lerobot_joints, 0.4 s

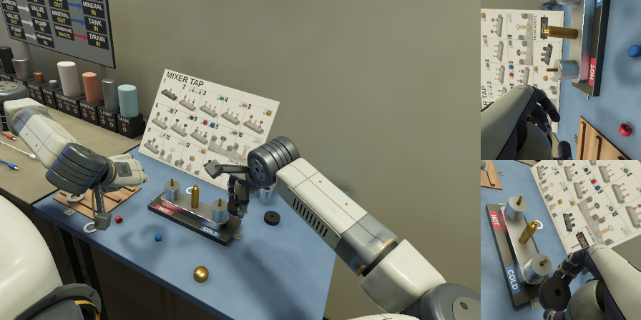R joints 83 54 -77 118 74 -65 26, 514 -134 130, 0 0 -100, 76 64 0, 39, tips 15 18 124, 24 73 125, 6 72 125, -10 43 56, -22 42 50. L joints 86 35 -93 141 37 -113 54, 431 152 111, 27 60 -75, -89 45 4, 17, tips 17 -24 106, 17 -68 108, 6 -43 74, -10 -40 66, -21 -39 59. Torso joints 640. Base. Camera 38 -308 576, 79 31 -53, 43 -89 12
{"right_j1.pos": 83.0, "right_j2.pos": 53.7, "right_j3.pos": -77.0, "right_j4.pos": 117.8, "right_j5.pos": 74.4, "right_j6.pos": -64.6, "right_j7.pos": 25.9, "right_grip.pos": 41, "right_thumb_x.pos": 15.2, "right_thumb_y.pos": 18.3, "right_thumb_z.pos": 124.0, "right_index_x.pos": 24.0, "right_index_y.pos": 72.6, "right_index_z.pos": 125.3, "right_middle_x.pos": 6.4, "right_middle_y.pos": 71.9, "right_middle_z.pos": 125.3, "right_ring_x.pos": -10.4, "right_ring_y.pos": 43.2, "right_ring_z.pos": 55.7, "right_little_x.pos": -22.0, "right_little_y.pos": 42.1, "right_little_z.pos": 50.5, "left_j1.pos": 86.2, "left_j2.pos": 35.2, "left_j3.pos": -93.4, "left_j4.pos": 140.9, "left_j5.pos": 37.0, "left_j6.pos": -113.2, "left_j7.pos": 54.2, "left_grip.pos": 17, "left_thumb_x.pos": 16.6, "left_thumb_y.pos": -24.1, "left_thumb_z.pos": 106.4, "left_index_x.pos": 17.1, "left_index_y.pos": -68.0, "left_index_z.pos": 107.8, "left_middle_x.pos": 6.0, "left_middle_y.pos": -43.5, "left_middle_z.pos": 74.3, "left_ring_x.pos": -9.9, "left_ring_y.pos": -40.4, "left_ring_z.pos": 65.7, "left_little_x.pos": -21.2, "left_little_y.pos": -38.7, "left_little_z.pos": 59.5, "t1.pos": 639.9, "forward.pos": 0.0, "left.pos": 0.0, "turn_left.pos": 0.0}

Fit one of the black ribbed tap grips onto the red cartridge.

{"right_j1.pos": 87.7, "right_j2.pos": 35.4, "right_j3.pos": -77.8, "right_j4.pos": 111.1, "right_j5.pos": 70.4, "right_j6.pos": -70.7, "right_j7.pos": 37.3, "right_grip.pos": 25, "right_thumb_x.pos": 15.8, "right_thumb_y.pos": 29.9, "right_thumb_z.pos": 122.3, "right_index_x.pos": 23.6, "right_index_y.pos": 66.3, "right_index_z.pos": 124.3, "right_middle_x.pos": 6.3, "right_middle_y.pos": 65.8, "right_middle_z.pos": 123.1, "right_ring_x.pos": -10.6, "right_ring_y.pos": 43.5, "right_ring_z.pos": 55.5, "right_little_x.pos": -21.6, "right_little_y.pos": 42.0, "right_little_z.pos": 50.4, "left_j1.pos": 100.6, "left_j2.pos": 12.4, "left_j3.pos": -128.0, "left_j4.pos": 135.5, "left_j5.pos": 42.8, "left_j6.pos": -116.6, "left_j7.pos": 84.0, "left_grip.pos": 14, "left_thumb_x.pos": 17.6, "left_thumb_y.pos": -26.3, "left_thumb_z.pos": 106.8, "left_index_x.pos": 17.6, "left_index_y.pos": -67.3, "left_index_z.pos": 107.8, "left_middle_x.pos": 6.3, "left_middle_y.pos": -43.4, "left_middle_z.pos": 74.2, "left_ring_x.pos": -9.9, "left_ring_y.pos": -40.4, "left_ring_z.pos": 66.4, "left_little_x.pos": -21.4, "left_little_y.pos": -39.4, "left_little_z.pos": 59.9, "t1.pos": 640.1, "forward.pos": 0.0, "left.pos": -0.1, "turn_left.pos": 0.0}
